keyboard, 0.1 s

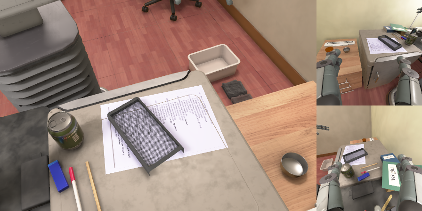R -341 307 168, 92 39 10, 10 0 -99, 126, tips 0 -75 146, 12 74 147, -12 74 147. L 106 374 670, 1 37 -93, -100 -4 -2, 126, tips 0 75 145, 12 -74 147, -12 -74 147. Camera 571, -5 79 61, 100 7 0

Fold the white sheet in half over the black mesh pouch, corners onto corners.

R> s1
